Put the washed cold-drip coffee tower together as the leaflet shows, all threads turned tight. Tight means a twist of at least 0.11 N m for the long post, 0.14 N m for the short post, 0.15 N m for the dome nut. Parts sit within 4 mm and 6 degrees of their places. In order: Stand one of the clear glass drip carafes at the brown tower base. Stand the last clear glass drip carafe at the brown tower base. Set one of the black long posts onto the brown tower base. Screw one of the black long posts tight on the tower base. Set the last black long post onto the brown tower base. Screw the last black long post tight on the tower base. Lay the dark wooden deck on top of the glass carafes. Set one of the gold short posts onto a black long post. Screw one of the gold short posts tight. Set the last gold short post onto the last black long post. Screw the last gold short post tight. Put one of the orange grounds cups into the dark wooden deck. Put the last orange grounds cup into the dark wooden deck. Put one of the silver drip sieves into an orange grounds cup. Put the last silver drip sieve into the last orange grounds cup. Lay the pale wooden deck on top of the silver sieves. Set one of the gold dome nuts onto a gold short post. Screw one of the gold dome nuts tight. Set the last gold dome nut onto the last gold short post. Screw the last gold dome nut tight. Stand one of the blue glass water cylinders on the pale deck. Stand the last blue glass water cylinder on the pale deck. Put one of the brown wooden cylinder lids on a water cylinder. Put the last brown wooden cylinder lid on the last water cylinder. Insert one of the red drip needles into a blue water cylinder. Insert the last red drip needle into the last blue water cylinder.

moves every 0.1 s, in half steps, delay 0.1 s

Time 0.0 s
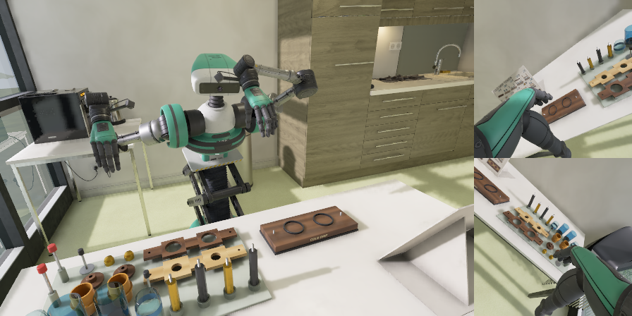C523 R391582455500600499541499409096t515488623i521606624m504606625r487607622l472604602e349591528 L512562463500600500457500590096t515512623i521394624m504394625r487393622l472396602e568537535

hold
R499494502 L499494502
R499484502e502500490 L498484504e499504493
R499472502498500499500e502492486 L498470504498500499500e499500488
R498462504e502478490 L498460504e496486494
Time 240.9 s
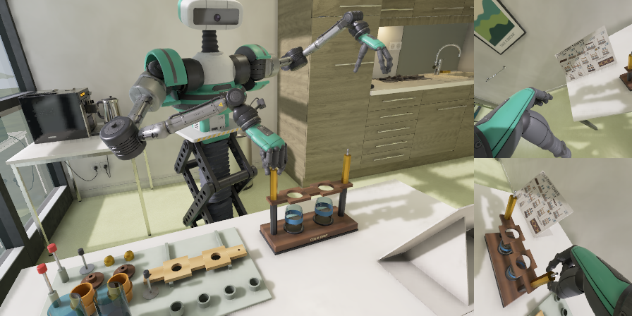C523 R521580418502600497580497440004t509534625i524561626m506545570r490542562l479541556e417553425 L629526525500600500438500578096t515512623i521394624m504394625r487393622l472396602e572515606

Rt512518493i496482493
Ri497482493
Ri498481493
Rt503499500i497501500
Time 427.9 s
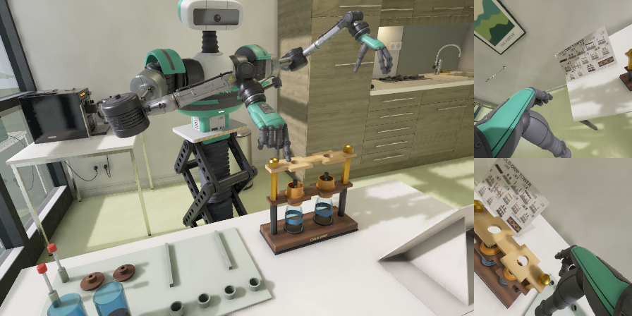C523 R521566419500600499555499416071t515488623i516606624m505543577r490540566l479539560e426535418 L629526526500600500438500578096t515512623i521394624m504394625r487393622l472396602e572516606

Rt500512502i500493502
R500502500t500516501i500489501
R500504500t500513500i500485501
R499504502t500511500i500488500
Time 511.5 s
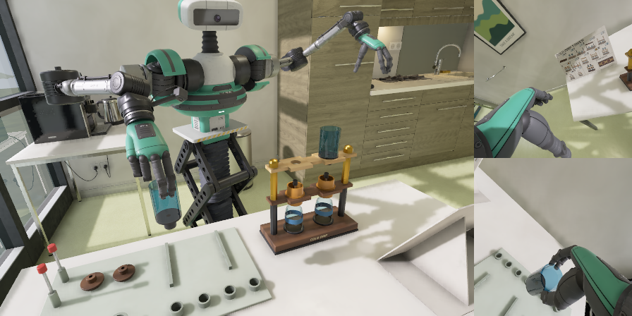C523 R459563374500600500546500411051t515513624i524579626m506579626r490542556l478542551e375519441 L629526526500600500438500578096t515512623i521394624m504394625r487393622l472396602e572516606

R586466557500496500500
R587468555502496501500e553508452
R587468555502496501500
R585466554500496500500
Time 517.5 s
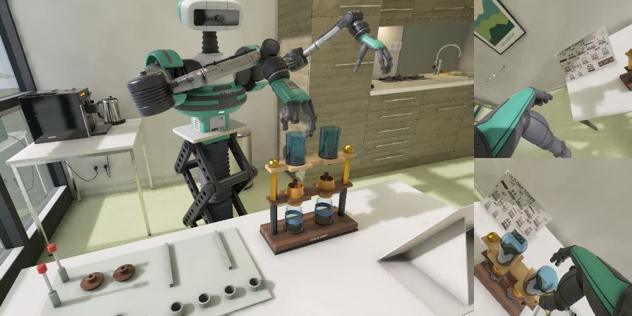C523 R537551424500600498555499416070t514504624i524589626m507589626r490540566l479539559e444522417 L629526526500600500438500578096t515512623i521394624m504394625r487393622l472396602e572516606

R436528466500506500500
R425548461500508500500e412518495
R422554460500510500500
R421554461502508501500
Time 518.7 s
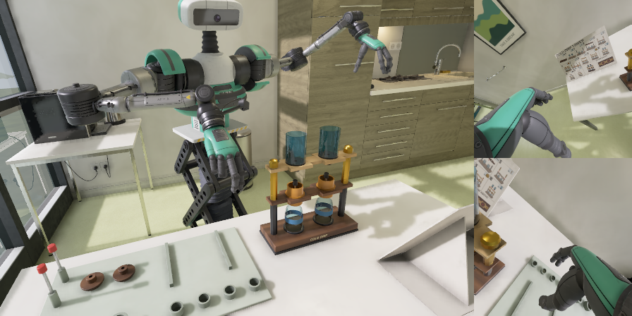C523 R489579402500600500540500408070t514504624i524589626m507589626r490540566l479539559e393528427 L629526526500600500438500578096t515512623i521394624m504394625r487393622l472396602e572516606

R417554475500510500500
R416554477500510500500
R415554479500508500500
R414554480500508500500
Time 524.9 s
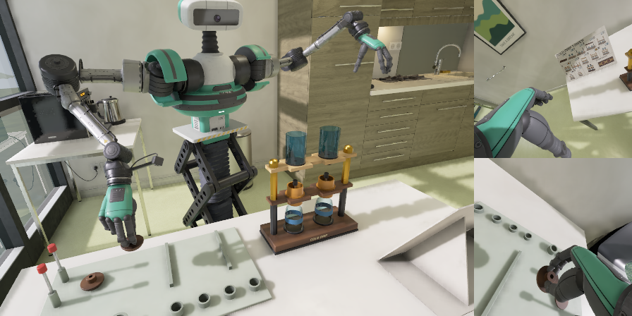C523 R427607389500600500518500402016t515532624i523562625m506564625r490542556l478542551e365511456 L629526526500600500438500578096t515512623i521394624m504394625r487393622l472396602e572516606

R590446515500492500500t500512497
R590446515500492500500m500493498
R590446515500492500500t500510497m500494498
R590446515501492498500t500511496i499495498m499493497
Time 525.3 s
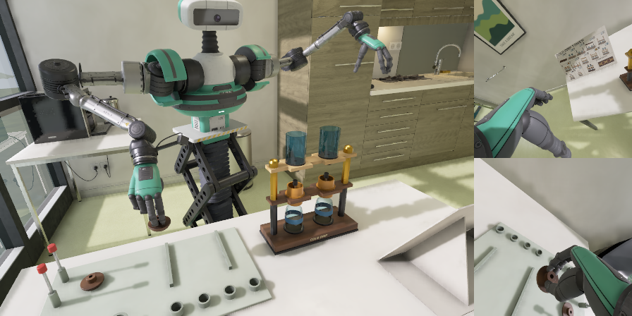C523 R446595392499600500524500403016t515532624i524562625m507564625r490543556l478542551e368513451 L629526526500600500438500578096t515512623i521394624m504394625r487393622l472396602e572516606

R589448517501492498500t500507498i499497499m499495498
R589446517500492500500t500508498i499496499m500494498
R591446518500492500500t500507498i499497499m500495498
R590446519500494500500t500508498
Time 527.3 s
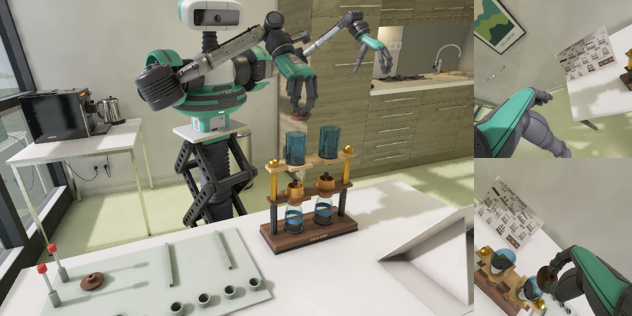C523 R541535423500600500550500413016t514532624i523562625m506564626r490543556l478542551e450519419 L629526526500600500438500578096t515512623i521394624m504394625r487393622l472396602e572516606

R583454540501494498500t501511497i500496499e575456539
R579480539499494497500t501512497i499495499m499493497e564462538
R570514534e549474533
R547546522501498498500
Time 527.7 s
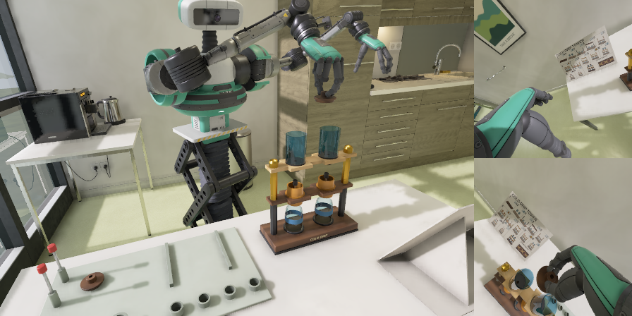C523 R559529431499600500554501416016t515532624i523562625m506563625r490543556l478542551e467510427 L629526526500600500438500578096t515512623i521394624m504394625r487393622l472396602e572516606

R522558510
R504566502
R499552497t501507498i500497499m500495498
R498538499
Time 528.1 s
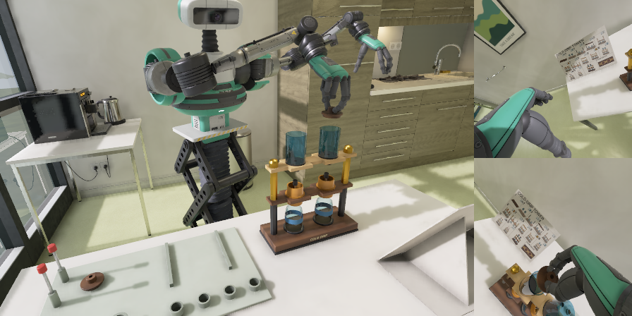C523 R564541433500600501555501416016t515532624i523562625m506563625r490543556l478542551e471514429 L629526526500600500438500578096t515512623i521394624m504394625r487393622l472396602e572515606

R499524502
R499512502
hold
hold
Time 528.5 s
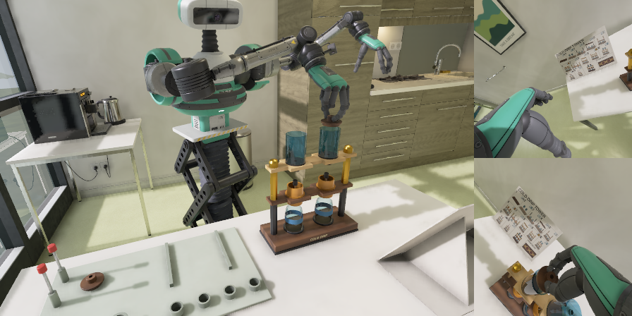C523 R564546433500600501555500416016t515532624i524562625m506563625r490543556l478542551e470517428 L629526526500600500438500578096t515512623i521394624m504394625r487393622l472396602e572515606

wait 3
R499504502
R500508504
R501510503
R499510502
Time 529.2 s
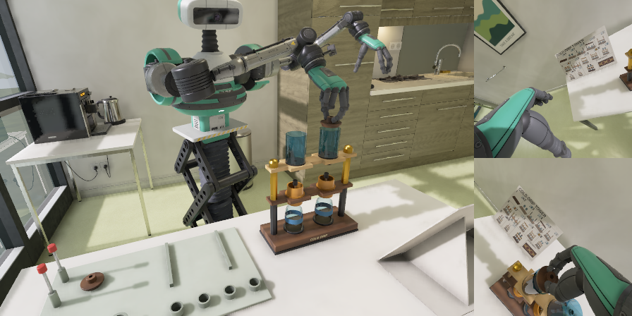C523 R564547434500600501555500416016t515532624i524562625m506563625r490543556l478542551e470517428 L629526526500600500438500578096t515512623i521394624m504394625r487393622l472396602e572515606

R499510502t499508498m500496499
R500510500
R500510500
R498510499
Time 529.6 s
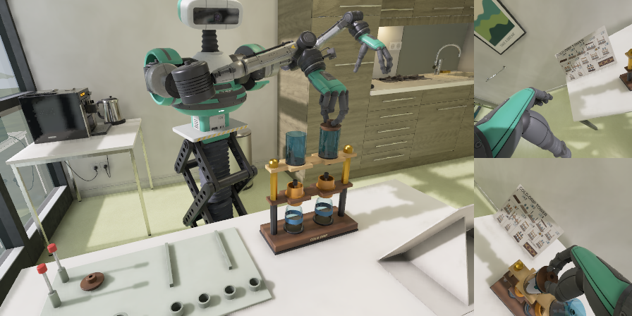C523 R564549434500600501555500416016t514532624i524562625m506564626r490543556l478542551e470519428 L629526526500600500438500578096t515512623i521394624m504394625r487393622l472396602e572515606

R498506499
hold
R500502500499500502500
hold
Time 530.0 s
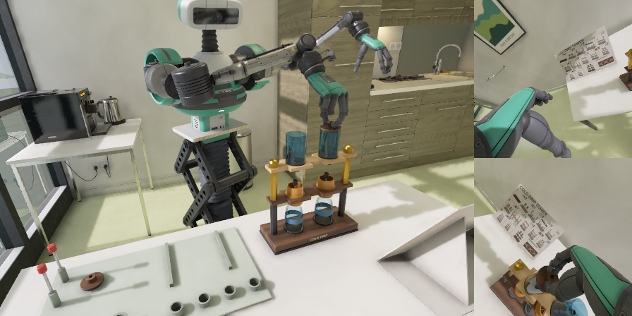C523 R564550434500600500555500416016t514532624i524562625m506564626r490543556l478542551e470519428 L629526526500600500438500578096t515512623i521394624m504394625r487393622l472396602e572515606

Rt501507498i499497499
Rt500503499i500499499m500498499
Rt500499500i500501500m500501500
Rt500499500
Rt500499500i500502500m500502500
Rt500498500i500503500m500503500
Rt500496500i500504500m500505500
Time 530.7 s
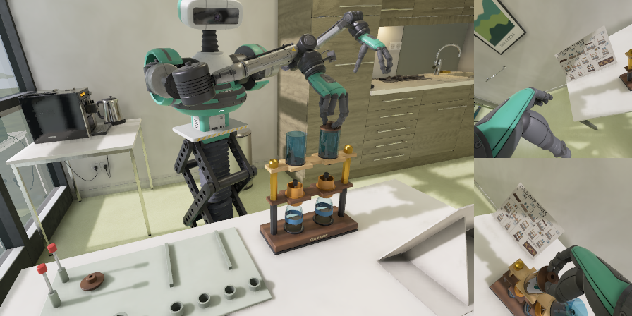C523 R564551434499600500555500416020t514530624i524563624m506565625r490543556l478542551e470519428 L629526526500600500438500578096t515512623i521394624m504394625r487393622l472396602e572515606

Rt501492500i500507501m500509500r500498504l501498502
Ri500506501m500508500r500499504l500498505
Rm501507500r500498507l501498505
Ri500504500m501502500r500500504l500499502
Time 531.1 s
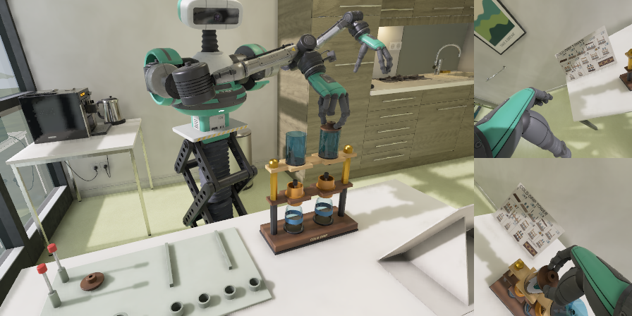C523 R564551434499600500555500416034t515522624i524570625m506574625r490542559l478540554e470519428 L629526526500600500438500578096t515512623i521394624m504394625r487393622l472396602e572515606

Rm500498500r500500503l500500502
Ri500503500r500500502l500500502
R500486500i500501500m500497500
R500468500r500500502l500500502
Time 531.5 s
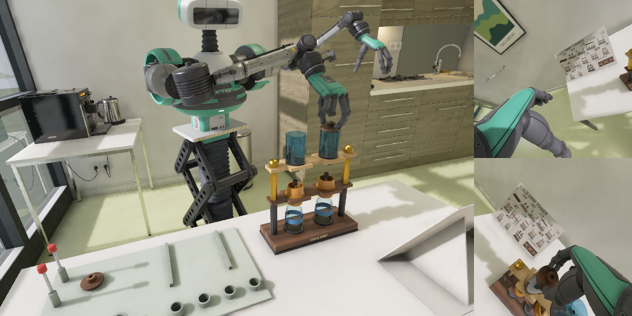C523 R564550434499600500555500416037t515521624i524573625m506573625r490541564l478539557e470519428 L629526526500600500438500578096t515512623i521394624m504394625r487393622l472396602e572515606

R498448499i500499500r500500502e504472502
R496434498e501462503
R477432494r500499501l501500501
R449436486500502500500
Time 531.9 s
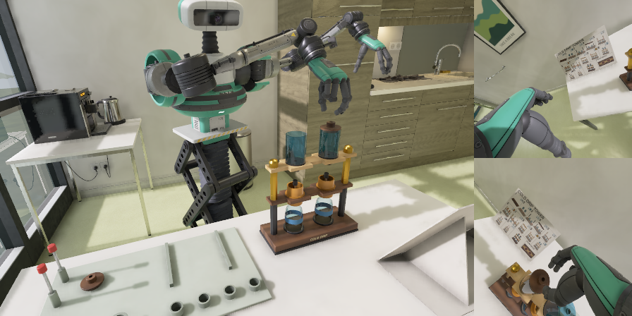C523 R563539434499600500555500416036t515521624i524572625m506572625r490541566l478539559e471514428 L629526526500600500438500578096t515512623i521394624m504394625r487393622l472396602e572516606

R425474477500506500500
R412516471500510500500
R408544466500512500500
R409552469502512501500e412530466
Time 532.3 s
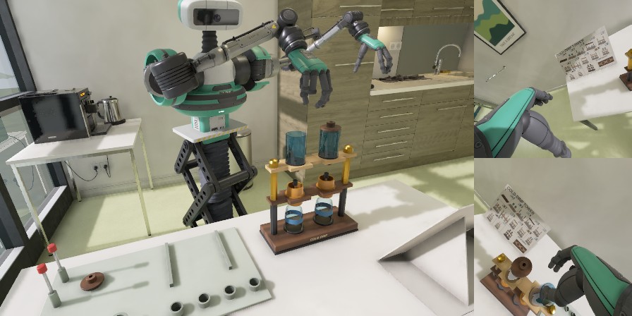C523 R546536429500600500550500413036t515521624i524572625m506572625r490540566l479539560e460513422 L629526526500600500438500578096t515512623i521394624m504394625r487393622l472396602e572516606

R410554472502510501500
R410556472501510503500
R410556472499512502500
R410554472499512502500
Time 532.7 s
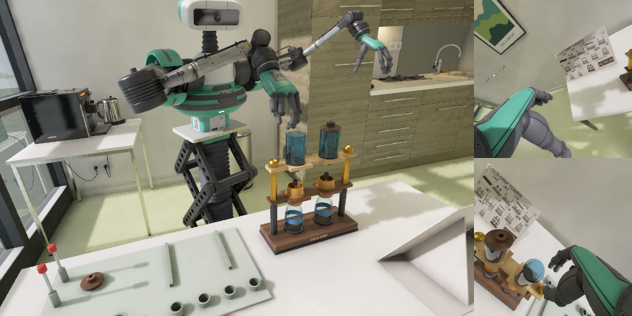C523 R527548422500600500543500410036t515521624i524572625m506572625r490540566l479539560e440520417 L629526526500600500438500578096t515512623i521394624m504394625r487393622l472396602e572516606

R410554472501510503500
R410554472502510501500e401514510
R410552470500510500500e399508518
R412552471500512500500e405506525
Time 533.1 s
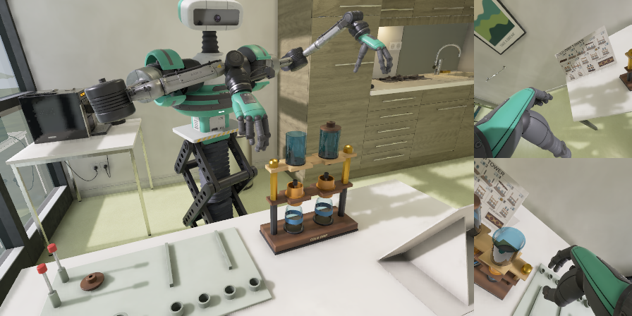C523 R507560416500600500535500407036t515521624i524572625m506572625r490540566l479539560e418526417 L629526526500600500438500578096t515512623i521394624m504394625r487393622l472396602e572516606

R411552472501512503500
R411552472501510503500
R411552472500510500500
R410554472500512500500
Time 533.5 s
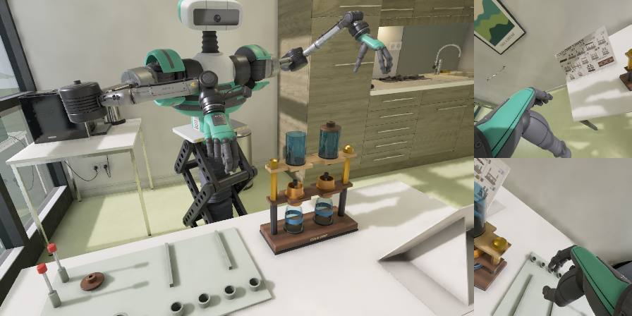C523 R487571410500600500528500404036t515521624i524572625m506572625r490540566l479539560e397526424 L629526526500600500438500578096t515512623i521394624m504394625r487393622l472396602e572516606

R410552472500512500500
R412552471500510500500
R412552471500510500500
R411552472500512500500
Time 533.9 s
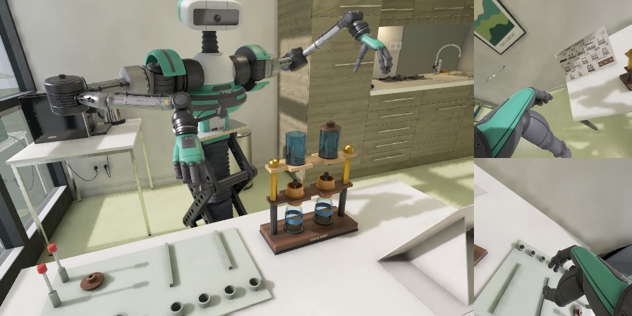C523 R468583404500600501520500402036t515521624i524572625m506572625r490540566l479539560e379523436 L629526526500600500438500578096t515512623i521394624m504394625r487393622l472396602e572516606

R410552472500512500500
R410552470499510502500
R410552470499510502500e472482542
R411552472500512500500
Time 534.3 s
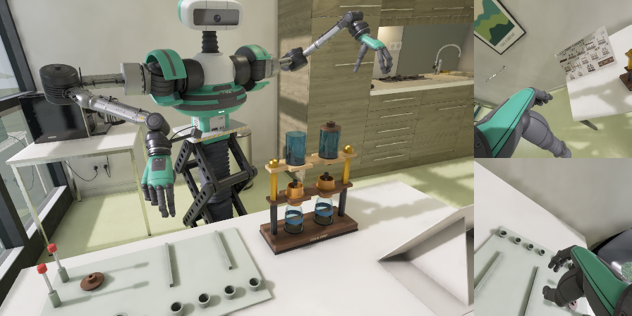C523 R448595397500600500512500401036t515521624i524572625m506572625r490540566l479539560e370517448 L629526526500600500438500578096t515512623i521394624m504394625r487393622l472396602e572516606

R412552471500512500500
R410552470500512500500
R410552472498512499500
R410552472498512499500
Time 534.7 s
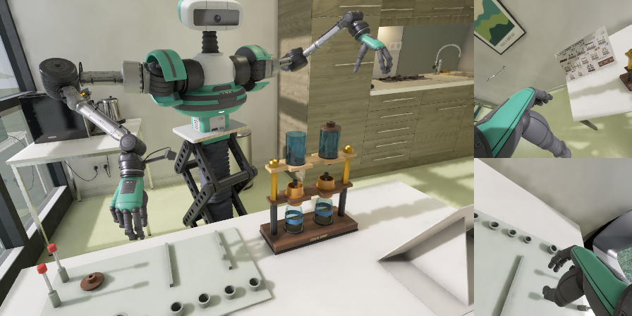C523 R428607391500600501503501400036t515521624i524572625m506572625r490540566l479539560e366513455 L629526526500600500438500578096t515512623i521394624m504394625r487393622l472396602e572516606

R414552471500510500500
R416550472499510502500
R421544475499510502500
R431540477500508500500
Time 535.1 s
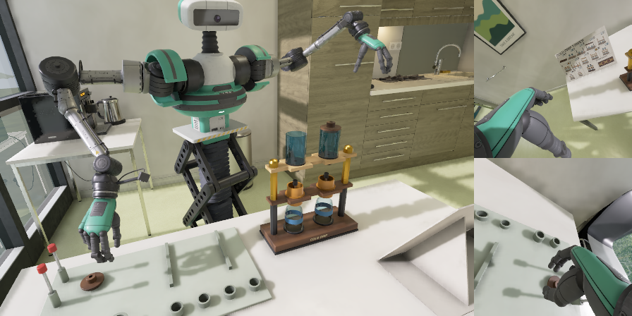C523 R409618385500600500495500400036t515521624i524572625m506572625r490540566l479539560e366513456 L629526526500600500438500578096t515512623i521394624m504394625r487393622l472396602e572516606

R445532481500508500500
R454526485
R466520489499504502500
R475514493500504500500
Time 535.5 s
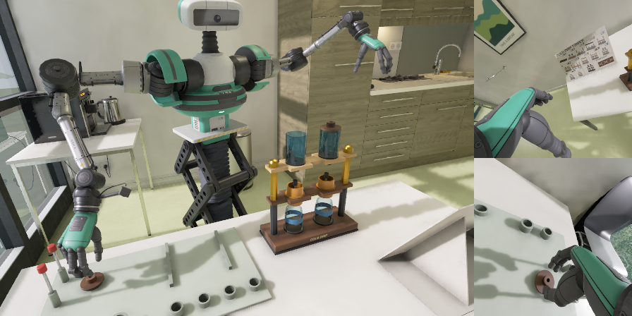C523 R397625382500600501491501400036t515521624i524572625m506572625r490540566l479539560e366514454 L629526526500600500438500578096t515512623i521394624m504394625r487393622l472396602e572516606

R486506496
hold
R500500500
hold
hold
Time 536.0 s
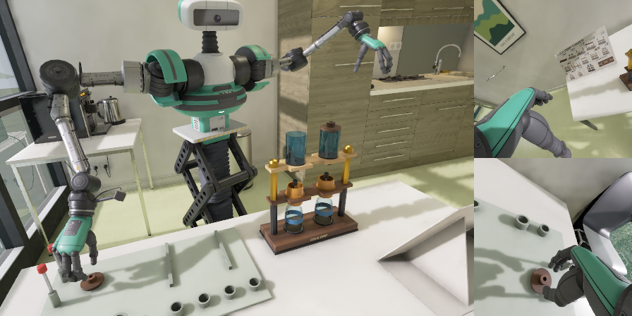C523 R395627381500600501489501401036t515521624i524572625m506572625r490540566l479539560e367515453 L629526526500600500438500578096t515512623i521394624m504394625r487393622l472396602e572516606

R502506501
R502516501
R502522501
R503522499
R500520500
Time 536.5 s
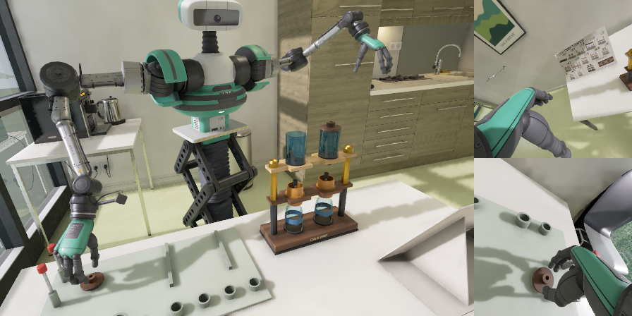C523 R395630381500600501489501401036t515521624i524572625m506572625r490540566l479539560e367517452 L629526526500600500438500578096t515512623i521394624m504394625r487393622l472396602e572516606

R500514500
R500508500
hold
hold
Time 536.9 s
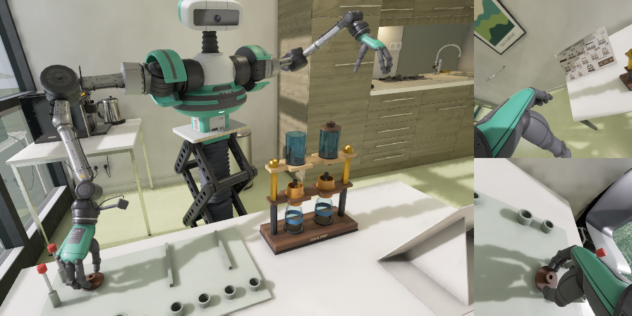C523 R395633381500600501489501401036t515521624i524572625m506572625r490540566l479539560e368518450 L629526526500600500438500578096t515512623i521394624m504394625r487393622l472396602e572516606

Rm500499500
Rt500506500i500494500m500494500
Rt500511500i500489500m500488500
Rt500511500i500489500m500488500
Rt500509500i500495500m500495500
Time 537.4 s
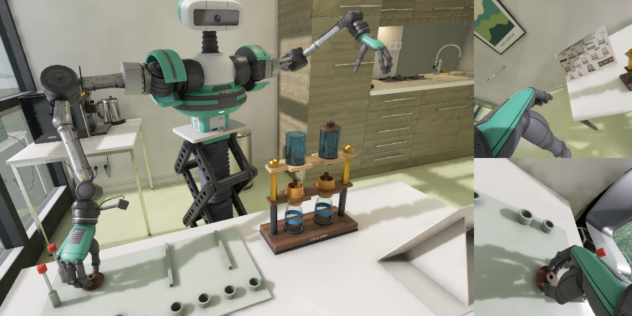C523 R395633381500600501489501401021t515529624i524565625m507564625r490540566l479539560e368518450 L629526526500600500438500578096t515512623i521394624m504394625r487393622l472396602e572516606

Rt500499500i500499500
Rt501505498i499498499m500497498r500500499l500500499
Rt501510496i499494498m499494497r500500497l500500497
Rt502514496i499493498m499493497
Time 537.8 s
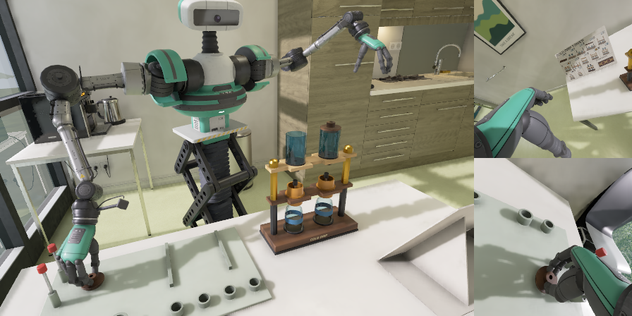C523 R395633381500600501489501401017t515530624i524563625m507562625r490540566l479539559e368518450 L629526526500600500438500578096t515512623i521394624m504394625r487393622l472396602e572516606

Rr500500497l501500497
Ri499493498r500500497l501501498
Rt501512497l501501498
Rt500508498i499495499m500496499r500500497l500500498
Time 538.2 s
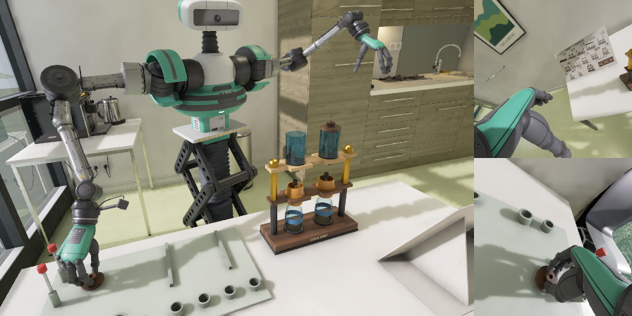C523 R395633381500600501489501401015t515531624i524562625m506561625r490540562l479540555e368518450 L629526526500600500438500578096t515512623i521394624m504394625r487393622l472396602e572516606

Rr500500497l500500498
R500486500l500500498
R502468501i499495498r500501497l500501498
R506450501e486478526
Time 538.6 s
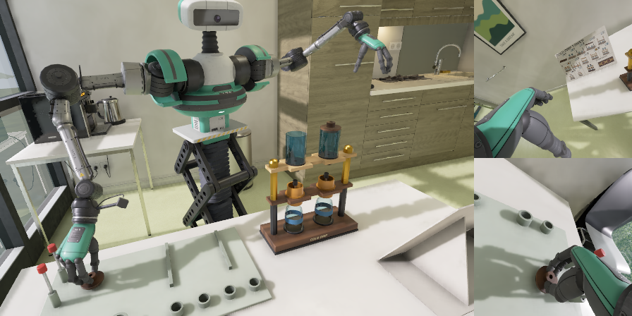C523 R395631381500600501489501401016t515531624i524562626m506561625r491540559l479540553e368518450 L629526525500600500438500578096t515512623i521394624m504394625r487393622l472396602e572516606

R513438501e482476534
R527426504500498500500r499501499l500501499
R543420507500496500500
R561426511500492500500t500510497i499494498r499501499
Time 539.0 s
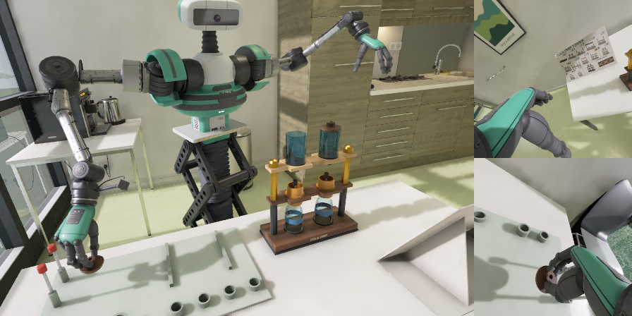C523 R400617382500600500490500400016t515531624i524562625m506561625r490541557l479541551e365512457 L629526526500600500438500578096t515512623i521394624m504394625r487393622l472396602e572516606

R577434514500488500500t500511497m500494498r500502499
R586442513500486500500t500512496i499493498
R591448513500486500500t500513496m500494497
R593450514500488500500
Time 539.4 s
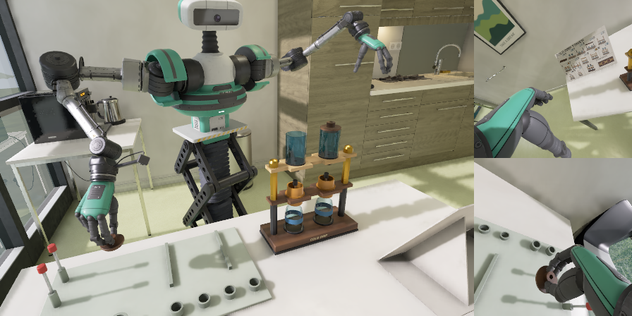C523 R417602384500600500499500400015t515531624i524562625m506561625r490543556l478542551e364509459 L629526526500600500438500578096t515512623i521394624m504394625r487393622l472396602e572516606

R593450514501488498500
R592450516503486499500i498493498
R592450516502486501500
R591450518500488500500
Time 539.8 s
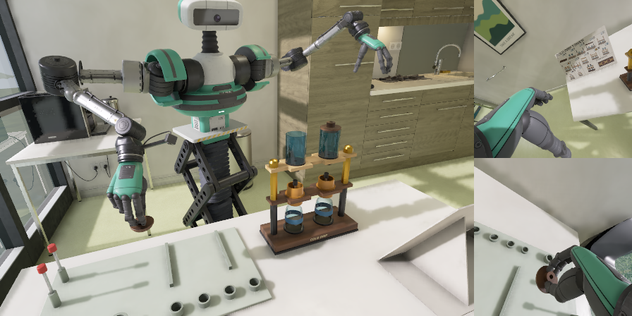C523 R437591387500600500508500400015t514531624i524562625m506561625r490543556l478542551e366511455 L629526526500600500438500578096t515512623i521394624m504394625r487393622l472396602e572516606

R590450519500488500500
R589450521500486500500
R589450521501486498500
R590450524501486498500
